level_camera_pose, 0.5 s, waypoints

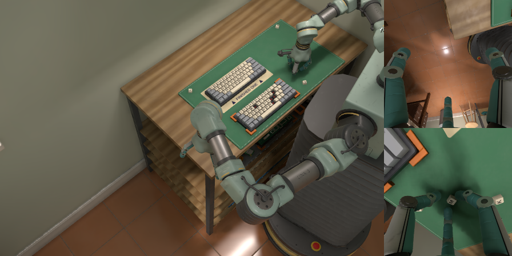R 427 1358 1179, 0 100 0, 40 0 91, 32, tips 0 -24 146, 21 12 147, -21 12 146. L 10 1141 619, 0 100 0, 57 0 82, 142, tips 0 82 147, 71 -41 147, -71 -41 147. Base. Camera 1386, -3 84 54, 100 4 0
R607839545500600500540500591032t500500500i500500500m500500500 L502785405500600500557500582142t500500500i500500500m500500500 B500500500

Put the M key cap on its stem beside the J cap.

R607841545501600500541500591015t500510500i493496500m507495500 B500501500
